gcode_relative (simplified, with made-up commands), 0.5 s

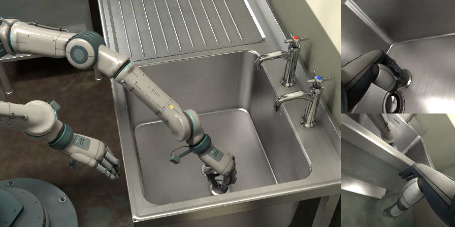R 500 0 205, 0 0 -100, 95 32 0, 93, tips 15 -10 122, 21 103 119, 4 105 123, -13 105 119, -28 101 98. L 777 188 26, 8 -1 -100, -99 8 -8, 13, tips 15 -32 122, 21 -59 122, 4 -60 123, -12 -58 120, -28 -62 108. Camera 1021 -629 1252, -29 61 -73, 92 40 -3

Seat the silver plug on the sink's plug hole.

T2 G91 G1 X-1.9 Y2.4 Z6.1 A0.0 B0.0 C0.0 S0.0
T2 M100 (thumb) 1.2 -11.1 -4.4
T2 M100 (index) 0.1 1.4 -0.4
T2 M100 (middle) 0.3 2.0 -2.0
T2 M100 (little) 0.0 0.9 0.0
